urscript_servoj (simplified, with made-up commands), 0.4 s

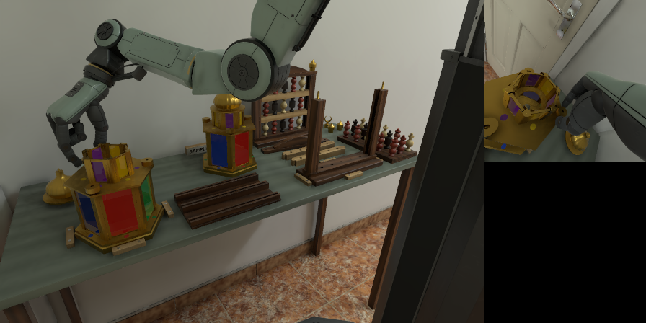R joints 20 22 81 37 -92 -72, 632 -62 156, 1 1 -100, 54 84 2, 14, tips 20 33 149, 21 77 150, 8 54 78, -13 51 69. Torso joints 753. Base. Camera 201 469 423, 14 -89 -43, -99 -15 -1
servoj([0.3428, 0.3861, 1.4056, 0.6400, -1.6026, -1.2555])
rq_move(225)
set_thumb([0.020, 0.033, 0.149])
set_index([0.021, 0.077, 0.150])
set_middle([0.008, 0.054, 0.078])
set_ring([-0.013, 0.051, 0.069])
set_torso([0.753])
set_base([0.000, 0.000, 0.0000])

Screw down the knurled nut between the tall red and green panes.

servoj([0.3427, 0.3862, 1.4047, 0.6403, -1.6019, -1.2559])
rq_move(248)
set_thumb([0.002, 0.041, 0.149])
set_index([0.038, 0.070, 0.150])
set_middle([0.008, 0.054, 0.081])
set_ring([-0.013, 0.050, 0.073])
set_base([0.000, 0.000, 0.0003])
